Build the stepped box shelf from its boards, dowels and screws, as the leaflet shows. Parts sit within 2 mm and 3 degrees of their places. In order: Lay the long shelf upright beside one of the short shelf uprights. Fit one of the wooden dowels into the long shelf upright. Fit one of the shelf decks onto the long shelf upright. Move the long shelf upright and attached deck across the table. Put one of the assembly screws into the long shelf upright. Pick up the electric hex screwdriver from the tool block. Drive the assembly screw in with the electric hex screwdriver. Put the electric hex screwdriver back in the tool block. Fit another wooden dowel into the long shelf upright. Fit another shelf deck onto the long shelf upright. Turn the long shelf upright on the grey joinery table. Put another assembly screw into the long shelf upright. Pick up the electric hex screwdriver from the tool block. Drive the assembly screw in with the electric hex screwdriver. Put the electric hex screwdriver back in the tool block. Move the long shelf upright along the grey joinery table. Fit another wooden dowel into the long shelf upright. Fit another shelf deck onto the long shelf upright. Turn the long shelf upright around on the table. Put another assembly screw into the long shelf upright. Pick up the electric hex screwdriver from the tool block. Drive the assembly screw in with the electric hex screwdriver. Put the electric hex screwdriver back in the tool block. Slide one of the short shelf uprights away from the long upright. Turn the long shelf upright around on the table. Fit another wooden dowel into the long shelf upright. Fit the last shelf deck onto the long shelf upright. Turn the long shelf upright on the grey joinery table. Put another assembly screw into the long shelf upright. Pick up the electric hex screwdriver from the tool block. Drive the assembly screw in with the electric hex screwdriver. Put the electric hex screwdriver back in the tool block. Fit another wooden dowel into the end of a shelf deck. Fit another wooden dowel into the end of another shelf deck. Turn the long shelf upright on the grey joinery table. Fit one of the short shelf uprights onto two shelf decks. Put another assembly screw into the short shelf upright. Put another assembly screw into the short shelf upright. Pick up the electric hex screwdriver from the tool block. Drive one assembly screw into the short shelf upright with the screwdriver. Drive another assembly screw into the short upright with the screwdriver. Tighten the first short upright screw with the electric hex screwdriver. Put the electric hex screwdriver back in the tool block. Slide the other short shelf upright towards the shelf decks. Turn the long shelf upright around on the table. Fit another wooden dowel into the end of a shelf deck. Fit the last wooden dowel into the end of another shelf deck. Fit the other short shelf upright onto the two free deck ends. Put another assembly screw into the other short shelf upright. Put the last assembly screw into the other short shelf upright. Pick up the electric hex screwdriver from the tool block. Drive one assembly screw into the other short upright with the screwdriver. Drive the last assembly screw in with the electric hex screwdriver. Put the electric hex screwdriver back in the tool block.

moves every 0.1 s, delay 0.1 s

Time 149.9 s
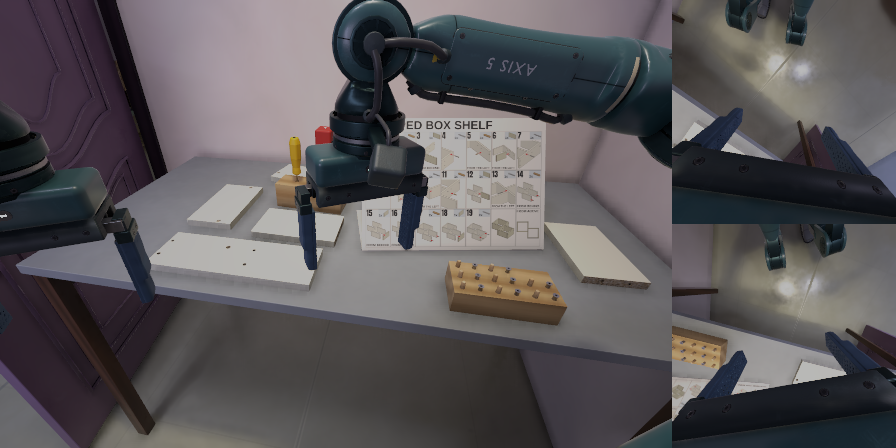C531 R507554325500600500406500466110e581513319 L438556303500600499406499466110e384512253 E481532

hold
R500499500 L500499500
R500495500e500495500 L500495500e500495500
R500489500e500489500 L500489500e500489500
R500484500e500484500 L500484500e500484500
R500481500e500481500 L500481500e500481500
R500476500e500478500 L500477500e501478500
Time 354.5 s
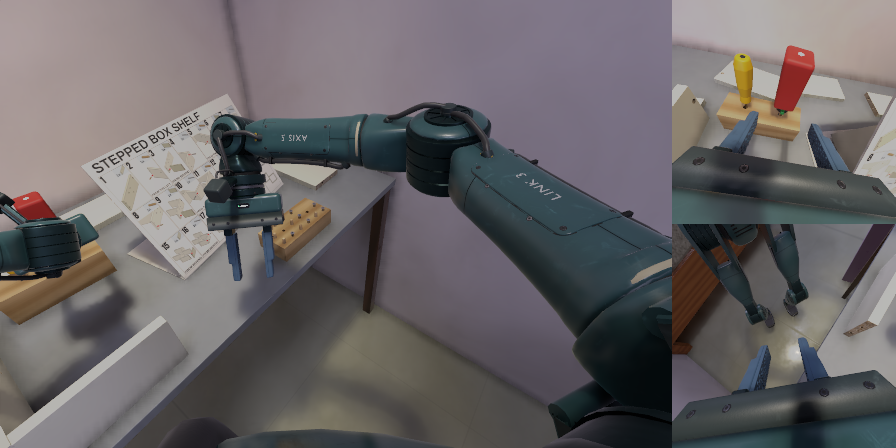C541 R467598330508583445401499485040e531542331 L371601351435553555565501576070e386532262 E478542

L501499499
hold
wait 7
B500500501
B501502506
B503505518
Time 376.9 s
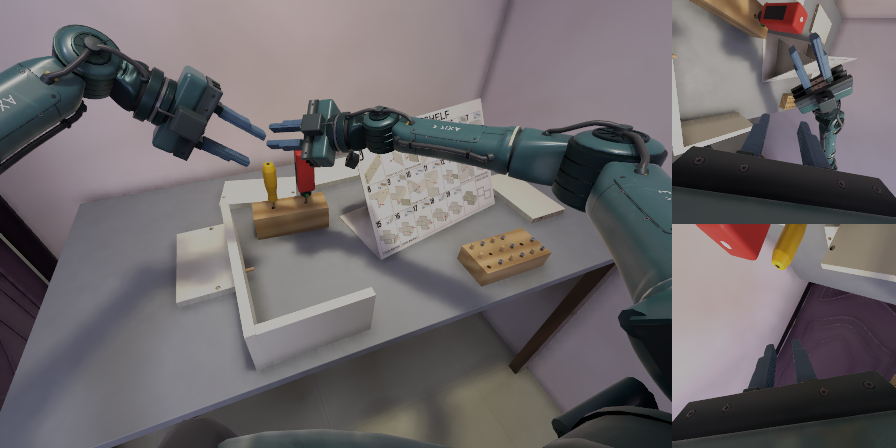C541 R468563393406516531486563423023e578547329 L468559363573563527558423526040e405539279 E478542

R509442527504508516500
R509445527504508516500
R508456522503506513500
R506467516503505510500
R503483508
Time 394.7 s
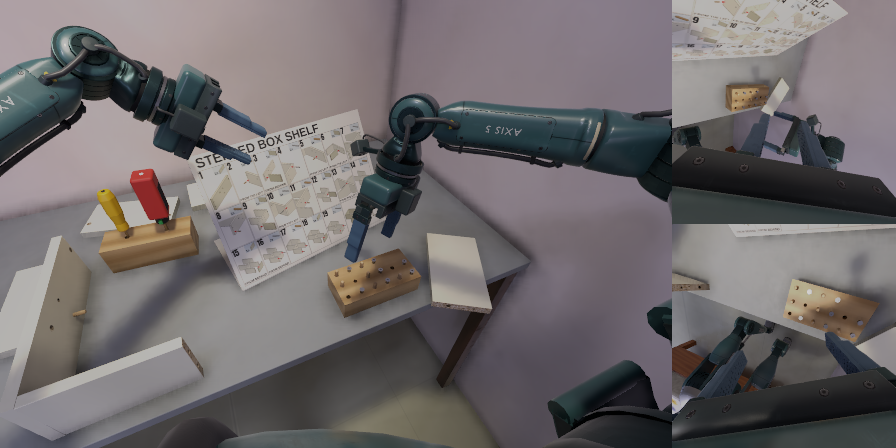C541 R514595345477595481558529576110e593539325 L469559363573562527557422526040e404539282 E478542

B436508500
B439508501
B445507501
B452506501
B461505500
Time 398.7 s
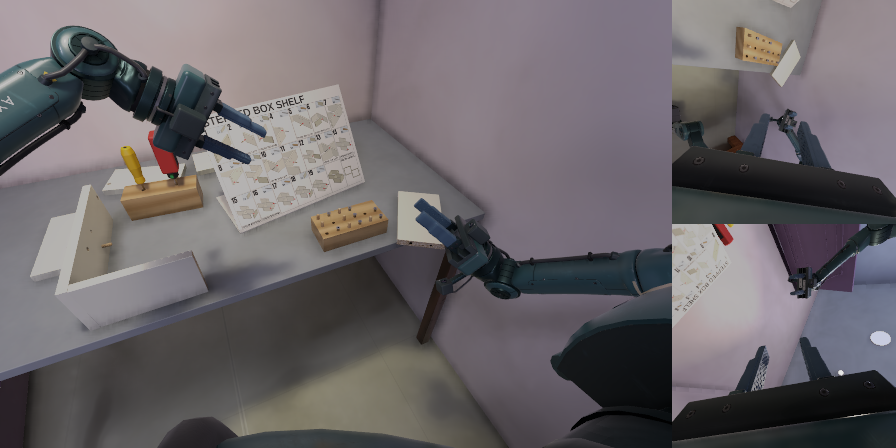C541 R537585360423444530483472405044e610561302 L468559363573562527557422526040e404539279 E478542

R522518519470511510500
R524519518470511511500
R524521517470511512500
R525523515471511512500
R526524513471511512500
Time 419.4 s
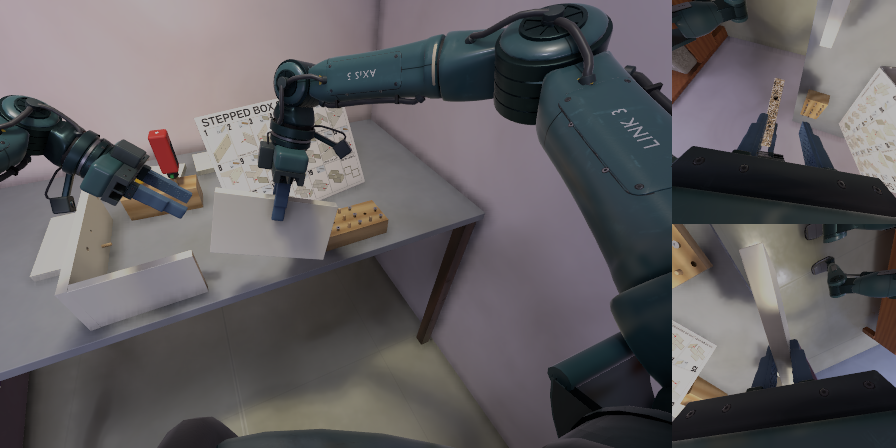C541 R474586356475594477524483404018e551519332 L437581354574567506476518595045e400541276 E478542

hold
hold
hold
B502501500
B506505500
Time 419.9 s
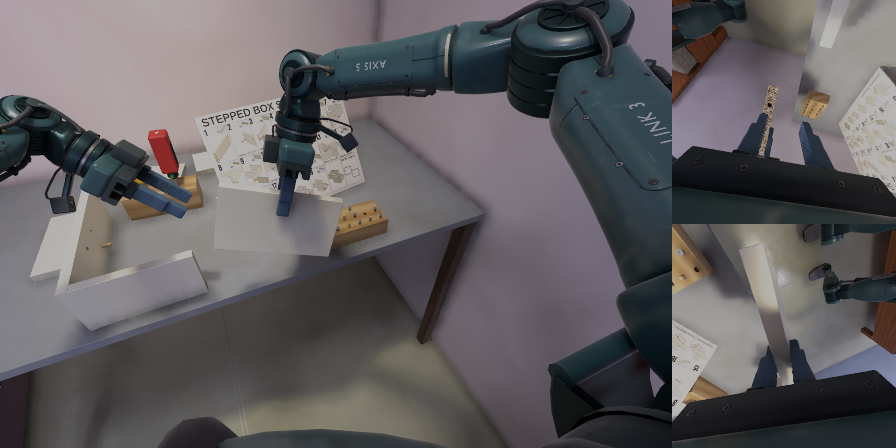C541 R475584356476594477524483405018e553518332 L437581354574567506476518595045e400541276 E478542

L499500500 B511510500
B517516501
B523521501
B528525501
B532528501
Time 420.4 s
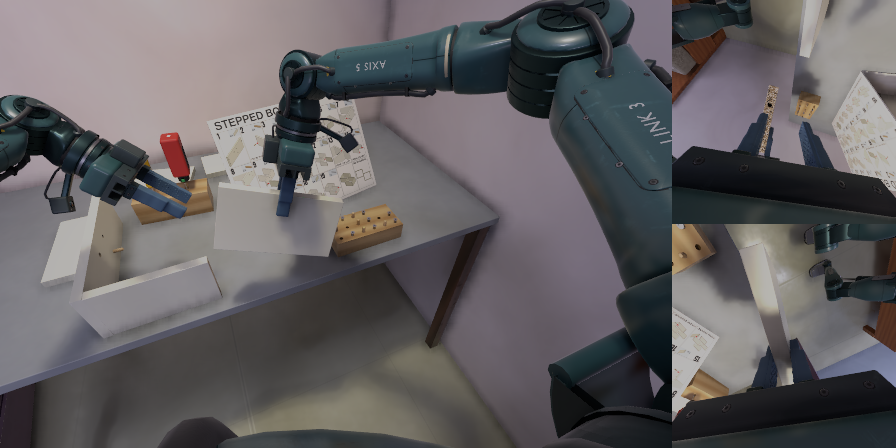C541 R475584356475594477524483405018e553518332 L437581354573568506475518595045e400541276 E478542

R500499500 B535531501
Re498495499 B537534501
B539536501
B540537501
B541537501
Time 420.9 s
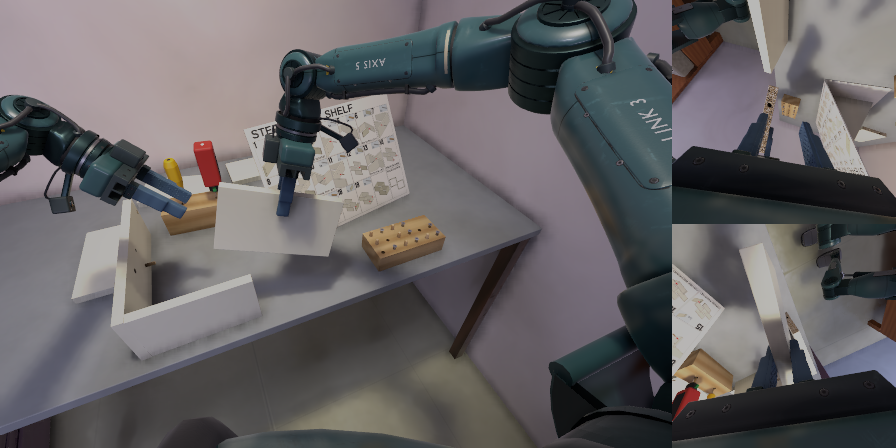C541 R475584356476594477524483405018e553517331 L437581354574568506476518595045e400541276 E478542

B540536501
B538534501
B535531501
B531528501
B527525500
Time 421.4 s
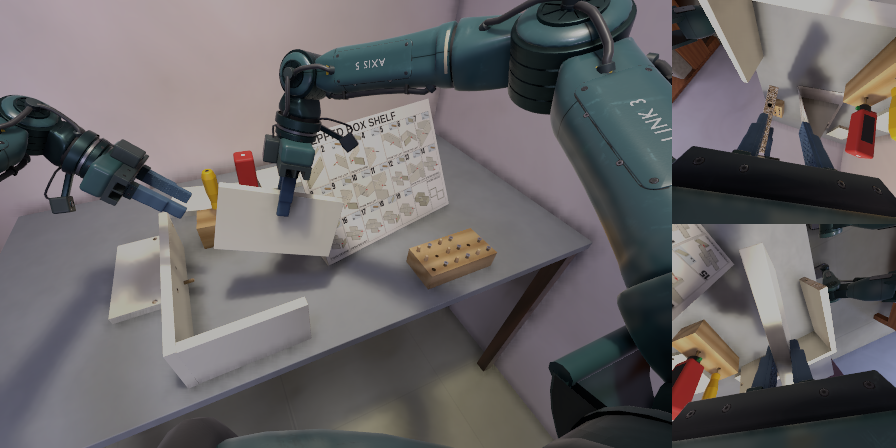C541 R476584356476594477524483405018e555517330 L437581354574567506476518595045e402541274 E478542

B523521500
B518516501
B512511501
B506505500
hold
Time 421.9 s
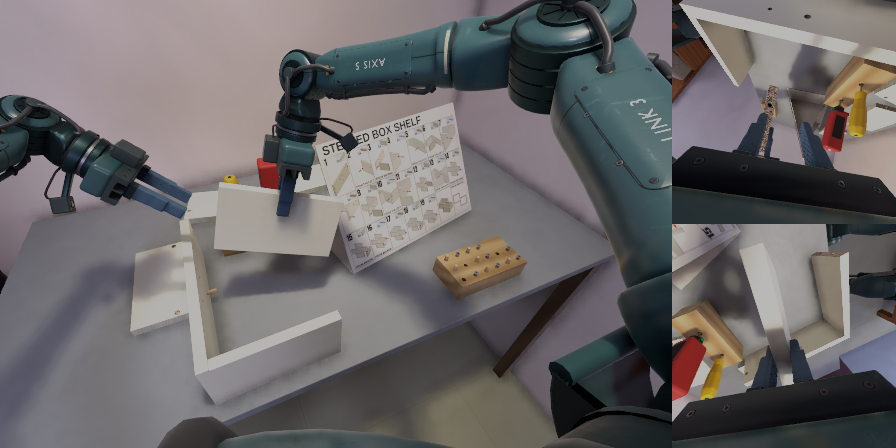C541 R476584356476594477524482405018e553517331 L437581354574567506476518595045e401541275 E478542

hold
hold
hold
hold
hold
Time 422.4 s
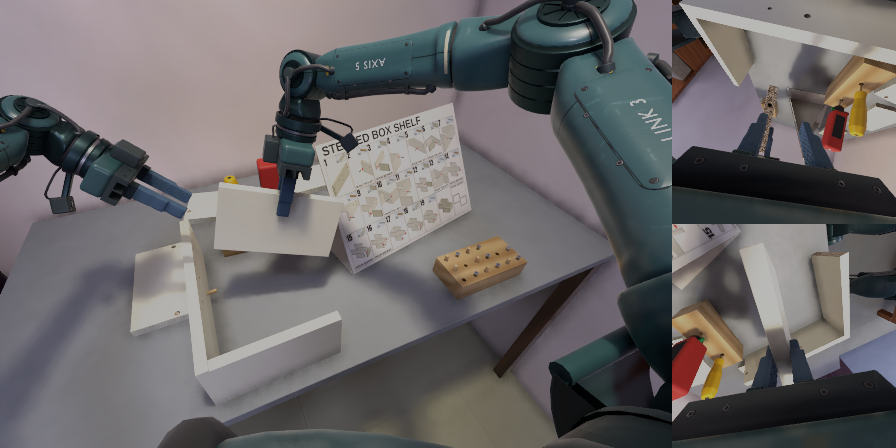C541 R475584356476594477524483405018e553517331 L437581354574567506476518595045e400541276 E478542

R496507507504497497500 L499503493503506504495
R491516513508494493500 L497507486507514509500
R486528512510492491500 L496510481509520513500
R484536510511492491500 L495511478511523515500
R485541506511492491500 L496510478512525516500
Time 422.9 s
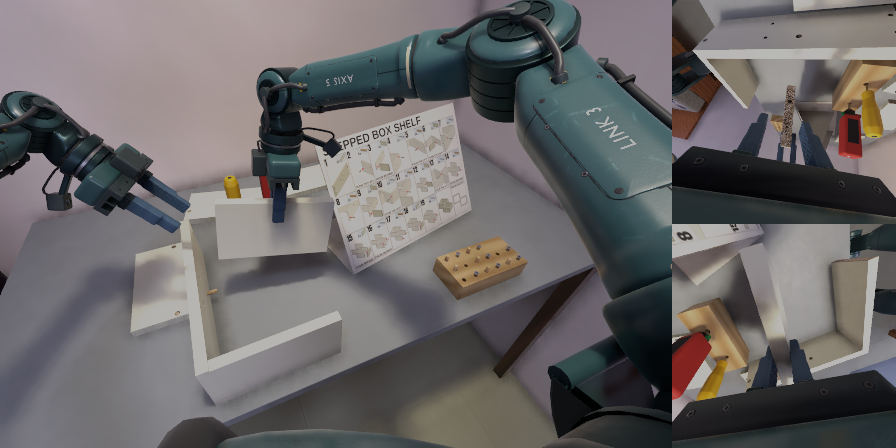C541 R472591360485598484530489405018e543519331 L436584349566575500492508599045e398539274 E478542

R486539503510492492500 L497509480512525517500
R488531502507494494500 L498508483512525517500
R492521502505496496500 L498508485511525517500
R496510501503498498500 L499508488511525517500
R499503500 L499509490512525517500
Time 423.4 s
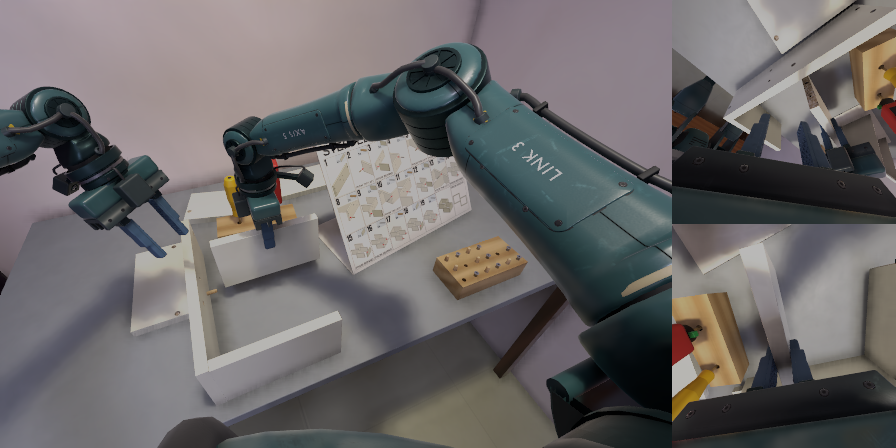C541 R465610362500600499541500409018e528528329 L434589338534594494543490590040e393534270 E478542

L499511493512525517500
L500513497512525517500
L501515501512525516500
L501516503511524515500
L501515504509520513500
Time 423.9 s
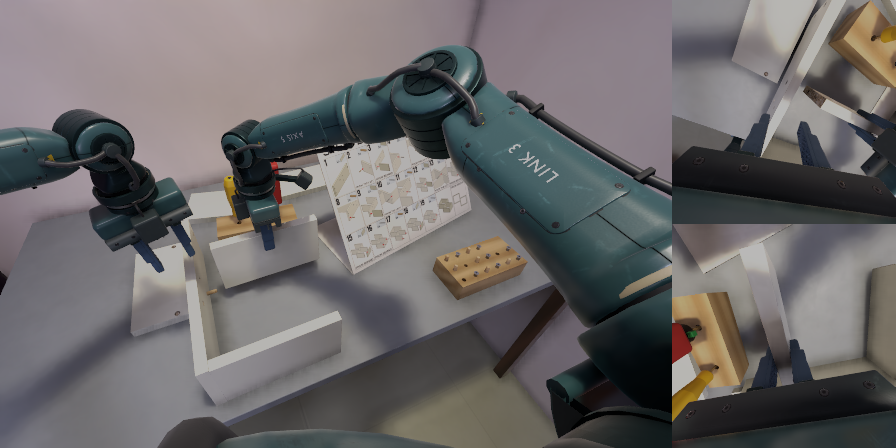C541 R465611362500600500541500409018e527528329 L434596336505600505579492561040e393530269 E478542

L501512504507514510500
L500507502504507505500
hold
L500500500
hold
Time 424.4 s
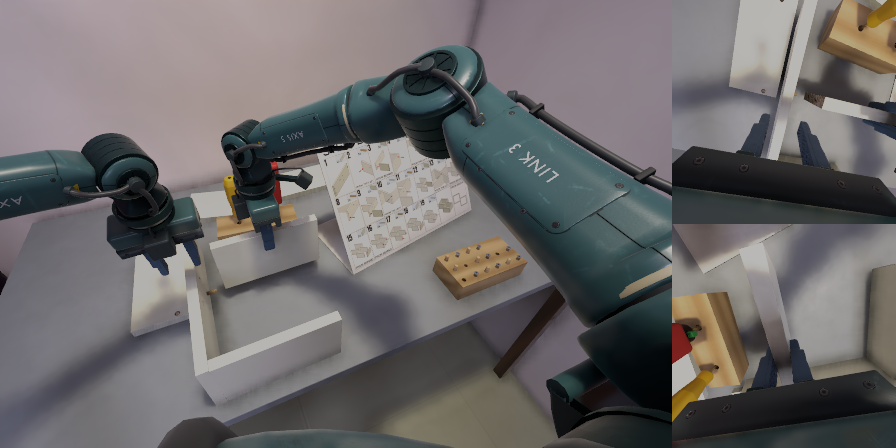C541 R465611362500600500541500409018e527528329 L434601337493599516591500541040e394530270 E478542

hold
hold
R501499500
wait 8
R499511502
R498522505e495521500
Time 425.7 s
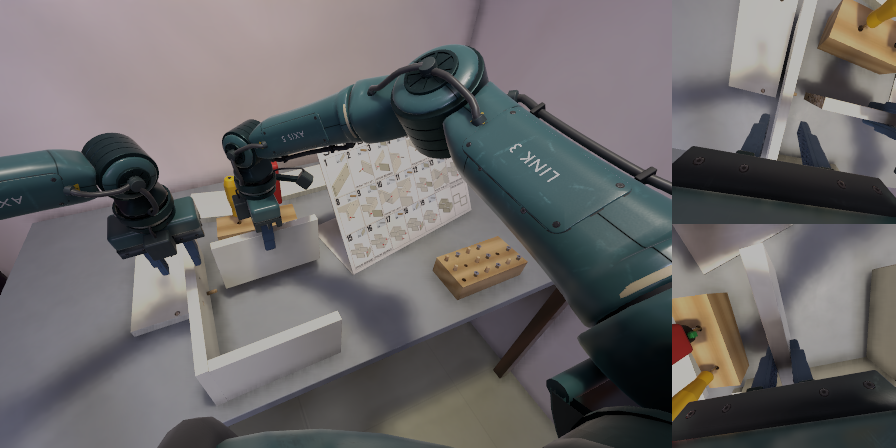C541 R465611362500600500541500409018e527528329 L434601337493599516591500542040e394530270 E478542

R498523505e495523500
R499517504
R499512501
R500510500
R500509500
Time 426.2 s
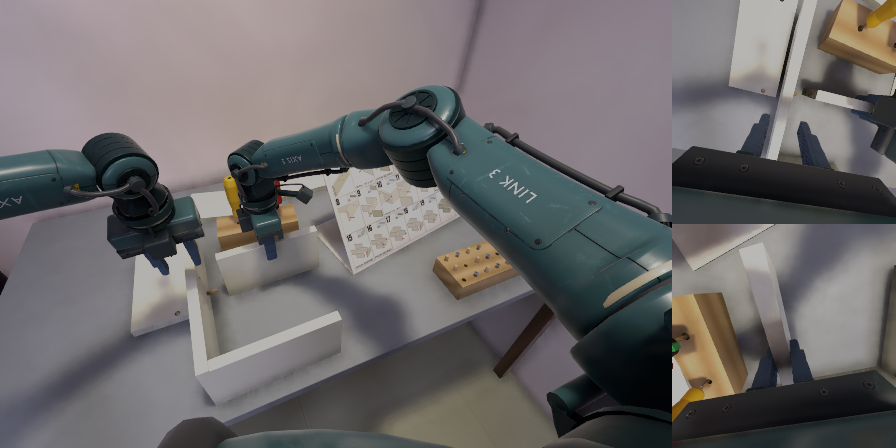C541 R464620364500600500541500409018e524537329 L434601337493599516591500542040e394530271 E478542

hold
hold
R500504499
R500501499501500500516
R500500500
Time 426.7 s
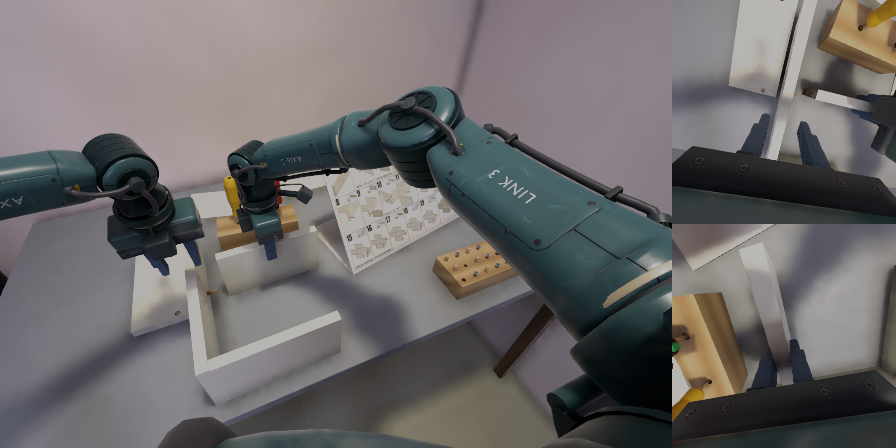C541 R464620364500600500541500409018e524537329 L434601337493599516591500542040e394530271 E478542

hold
hold
hold
hold
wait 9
R509503503499500501500
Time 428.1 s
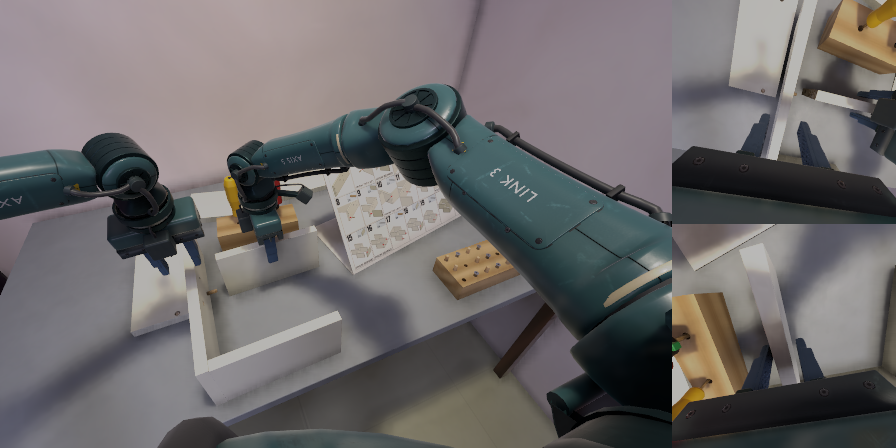C541 R464620364500600500541500409034e525537329 L434601337493599516591500542040e394530270 E478542

R518507506498500502500
R524509508498500503500
R524509508499500503500
R522509508499500502500
R519508506499500502500
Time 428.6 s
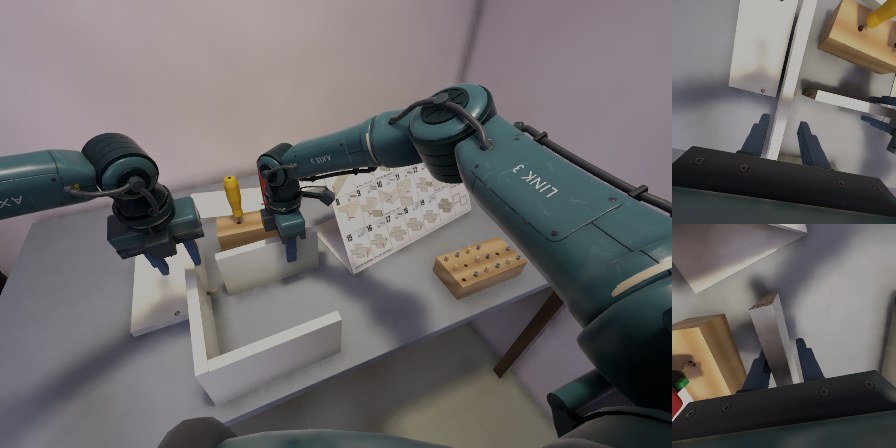C541 R474624368496600498541500409034e533537332 L434601337493599516591500542040e394530270 E478542

R511505504
hold
R500500500
hold
R500499500500500500466
hold
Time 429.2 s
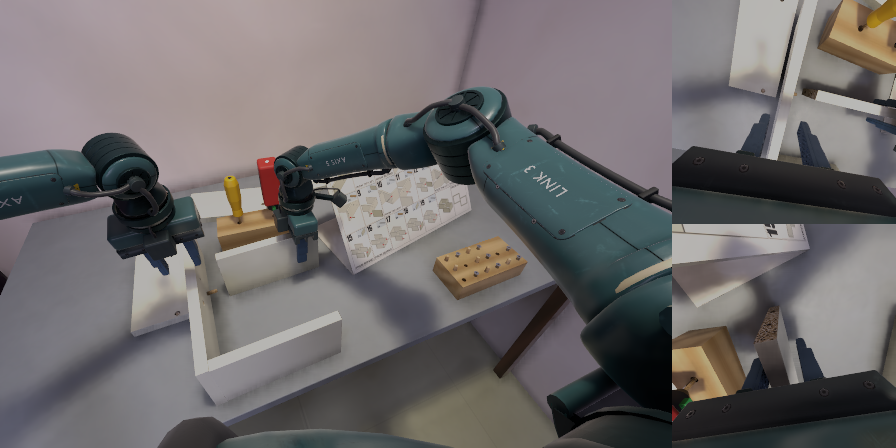C541 R478626369494600497541500409034e538539333 L434601337493599516591500542040e394530270 E478542

R500500500
hold
hold
hold
hold
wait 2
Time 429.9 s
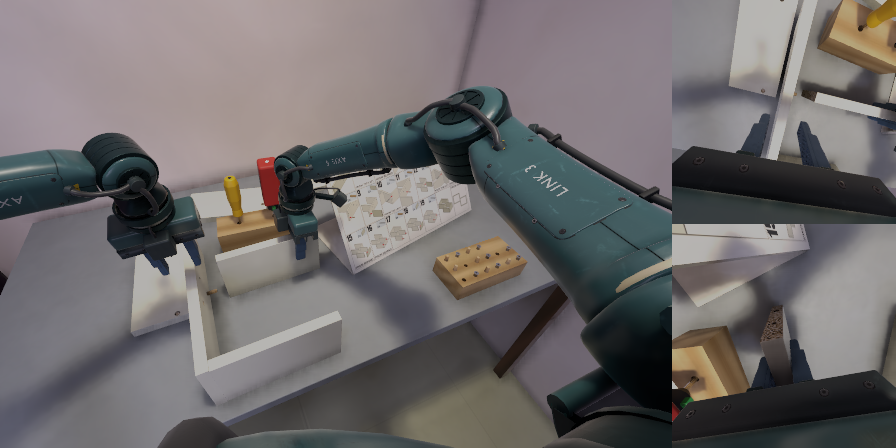C541 R478626369494600497541500409018e538538333 L434601337493599516591500542040e394530270 E478542

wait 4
R497500499 L499513502
R493500498501500500500 L499527503500501501500
R490500498 L499536502
R491500498501499500500 L499538501
R495501498 L500539500e505516504
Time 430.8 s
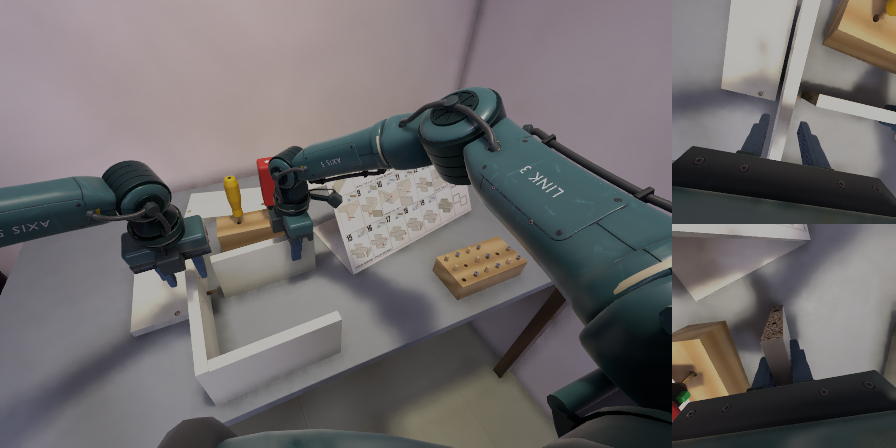C541 R475626369494600498541501409018e537539333 L434612338492599515591501541040e395535272 E478542

L500538500
L500533500
L500527500
L500515500
hold
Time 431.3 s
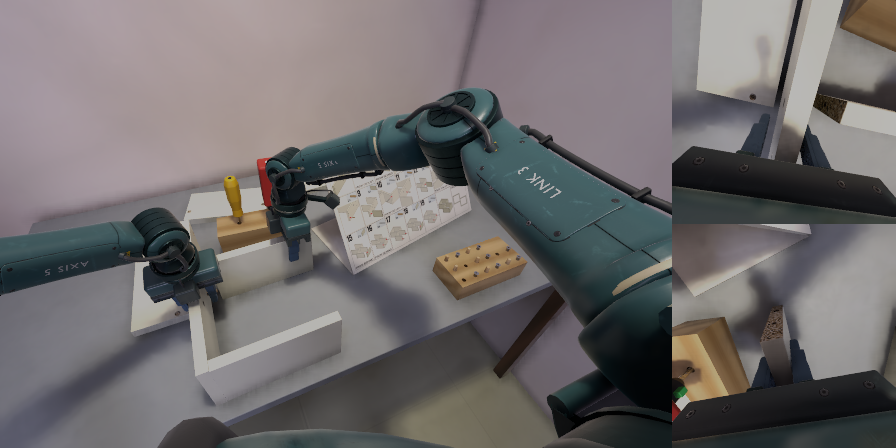C541 R474626368493600499542501409018e536539332 L434630338492599515591501541040e398545274 E478542

hold
hold
hold
L500500500500500500460
hold
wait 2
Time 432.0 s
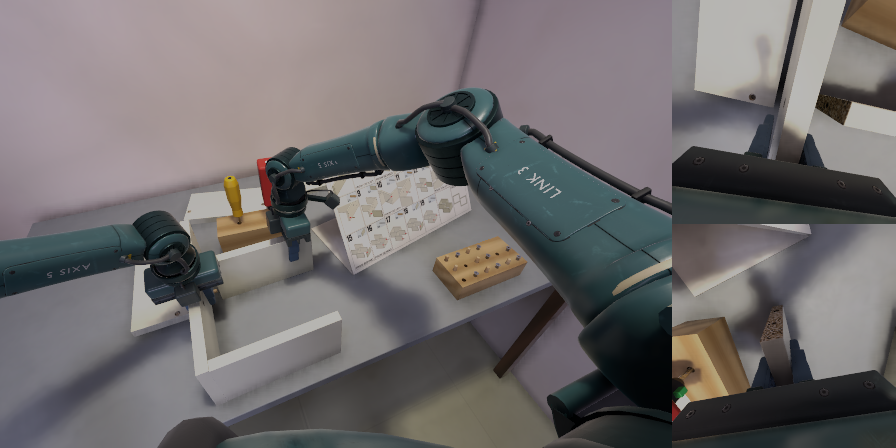C541 R474626368493600499542501409018e536539332 L434630338492598516591500541024e398545274 E478542

hold
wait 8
R498501499
R497501498
R495501498
R495501498
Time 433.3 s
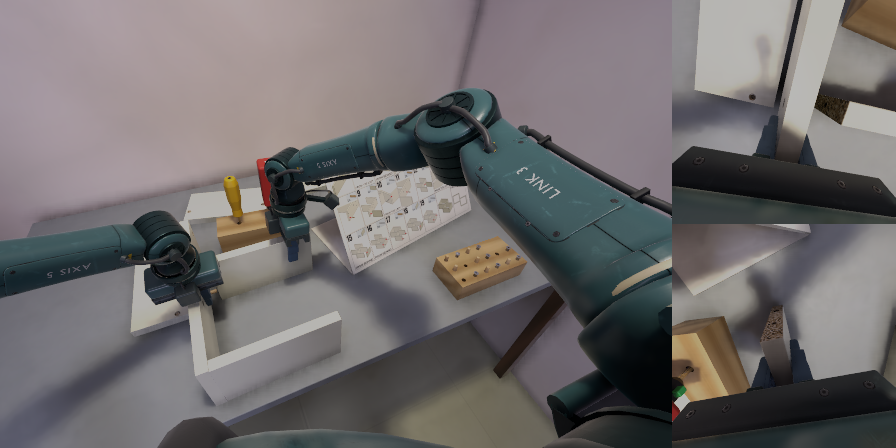C541 R474626368493600498542501409018e535539332 L434630338492598516591501541018e398545274 E478542

R496501498
hold
R497501499500500500500
hold
hold
